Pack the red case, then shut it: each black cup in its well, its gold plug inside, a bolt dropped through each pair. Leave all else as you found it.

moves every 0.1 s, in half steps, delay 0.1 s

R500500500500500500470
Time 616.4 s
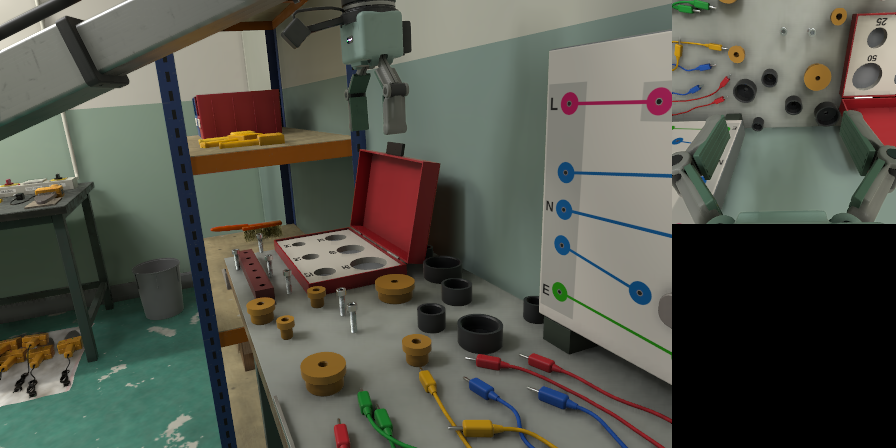C516 R508512394500600500467500594096e484463395

R505510497
R515524490
R532552480
R549580469
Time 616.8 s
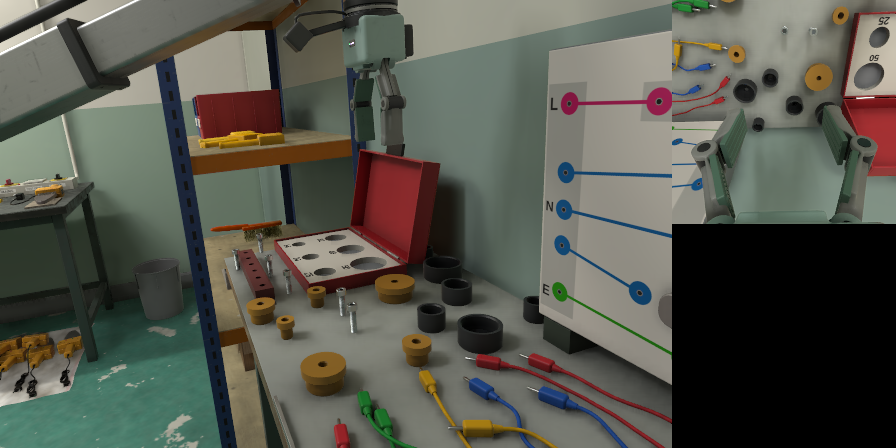C516 R509514393500600500467500594065e485464395

R564606460
R574624456
R577632454
R577636454
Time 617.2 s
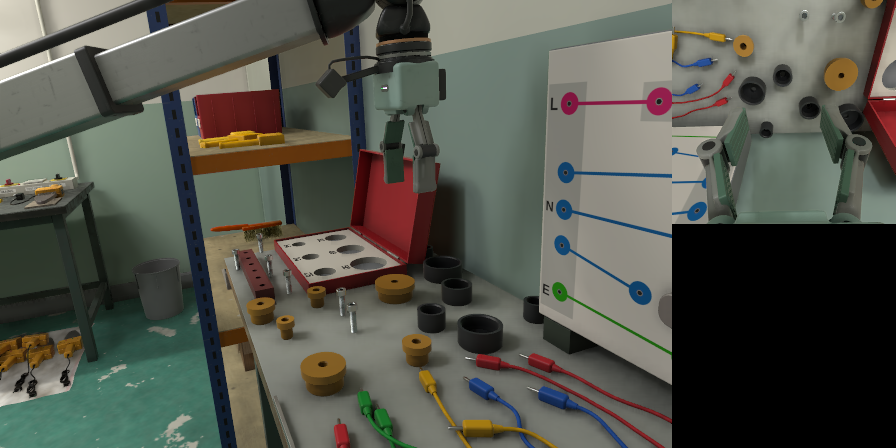C516 R518529388500600500467500594066e493476390

R575638453500502500500
R571638455
R561626462
R550610471
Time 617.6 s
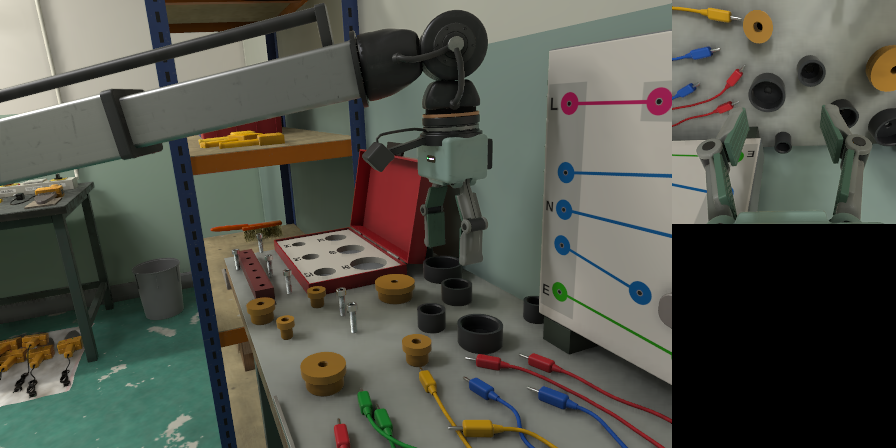C516 R528547381500600500467500595066e504494384

R534582479
R520556487
R510532494
hold
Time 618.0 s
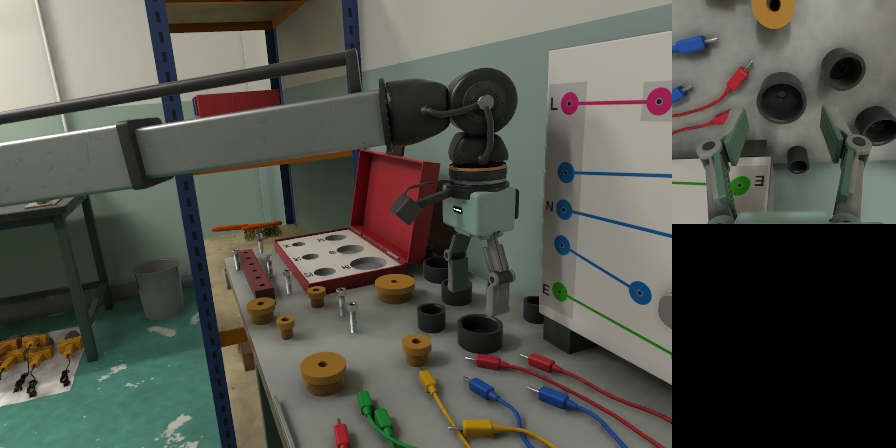C516 R535563377499600500467500595066e510507380

hold
hold
hold
R502510499
R502522499
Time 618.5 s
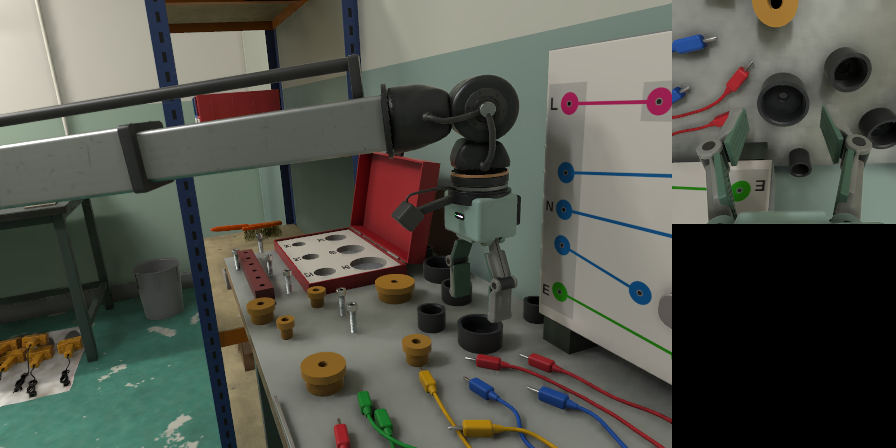C516 R535564377500600500468500595066e511508380

R503534498
R502540499
R502536499
R500528500
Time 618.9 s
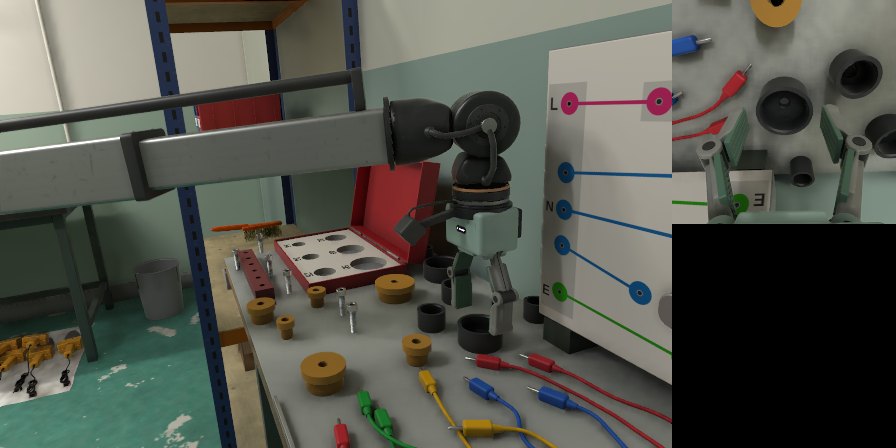C516 R536568377500600500468500595066e511512380

hold
hold
hold
hold
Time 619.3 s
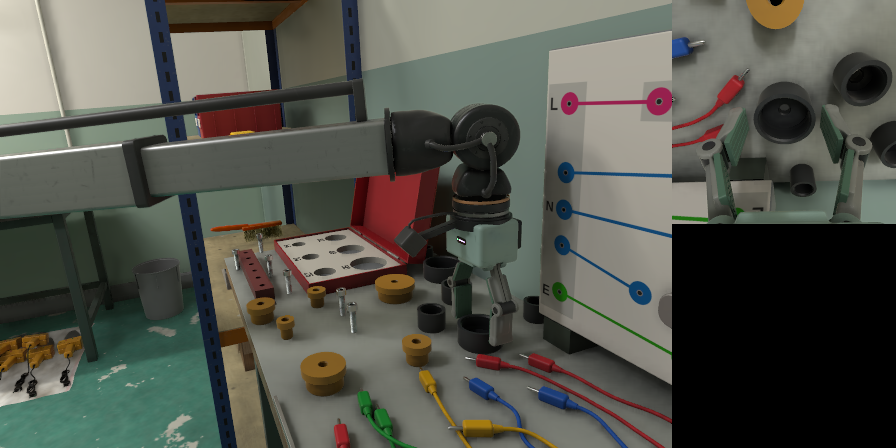C516 R536571377500600500468500595066e511515380

R500500500500500500460
R500500500500500500460
R500500500500500500460
R500500500500500500460
R500502500500500500490
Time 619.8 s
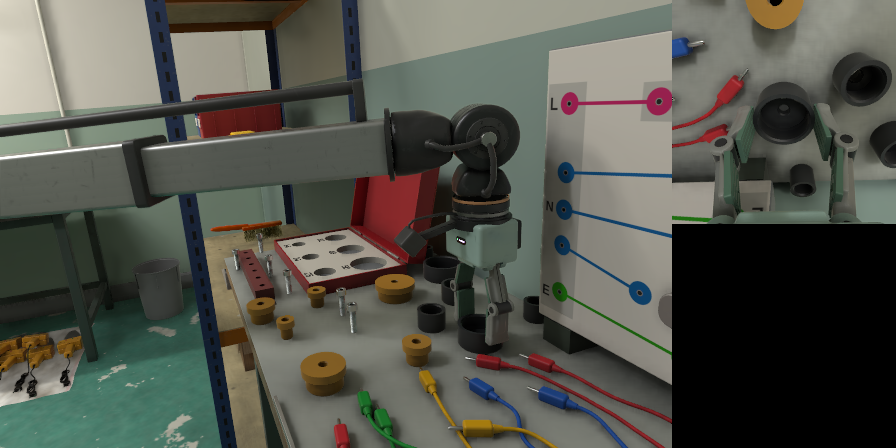C516 R536571377500600500468500595052e511515380

R500500500500500500490
R500498500500500500490
R499484503
R496466509
R485446536
